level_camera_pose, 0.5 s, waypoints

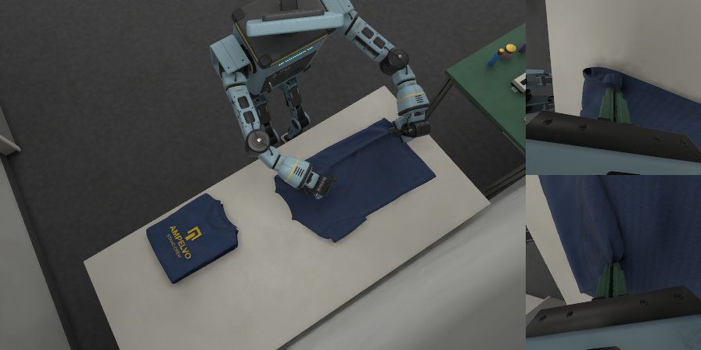R 126 1581 547, -17 93 32, 55 36 -75, 3. L 539 1590 826, -26 87 43, 44 50 -75, 3. Base. Camera 1623, -5 93 36, 100 5 0
R531895387483593532555536425003 L635898457474587543544550425003 B500500500

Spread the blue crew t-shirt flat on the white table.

R532896386482593533555537425000 L635898456474587543543550425005
